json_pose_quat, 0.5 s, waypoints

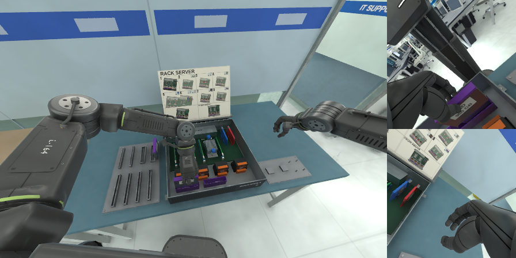R 543 -335 215, 0 0 -100, 100 0 0, 18, tips 13 24 104, 20 54 106, 5 55 105, -8 34 55, -18 33 50. L 350 52 126, 0 0 -100, 97 26 0, 8, tips 13 -28 104, 21 -49 105, 5 -49 105, -8 -28 56, -18 -34 44. Base. Camera 135 4 635, 69 6 -72, 8 -100 0
{"right": {"position": [0.543, -0.335, 0.215], "rotation": [0.001, -0.707, -0.707, 0.001], "gripper": 0.018, "thumb": [0.013, 0.024, 0.104], "index": [0.020, 0.054, 0.106], "middle": [0.005, 0.055, 0.105], "ring": [-0.008, 0.034, 0.055], "little": [-0.018, 0.033, 0.050]}, "left": {"position": [0.350, 0.052, 0.126], "rotation": [0.001, -0.610, -0.792, 0.001], "gripper": 0.008, "thumb": [0.013, -0.028, 0.104], "index": [0.021, -0.049, 0.105], "middle": [0.005, -0.049, 0.105], "ring": [-0.008, -0.028, 0.056], "little": [-0.018, -0.034, 0.044]}, "base": [0.000, 0.000, 0.000]}

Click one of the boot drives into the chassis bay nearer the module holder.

{"right": {"rotation": [0.001, -0.703, -0.711, 0.001], "thumb": [0.013, 0.023, 0.104], "middle": [0.005, 0.056, 0.106], "ring": [-0.009, 0.034, 0.055]}, "left": {"position": [0.349, 0.051, 0.121], "rotation": [-0.001, -0.611, -0.791, 0.002], "gripper": 0.000, "thumb": [0.020, -0.070, 0.075], "index": [0.016, -0.027, 0.093], "middle": [0.003, -0.026, 0.090], "ring": [-0.008, -0.028, 0.057], "little": [-0.017, -0.033, 0.044]}, "base": [0.000, 0.001, -0.001]}
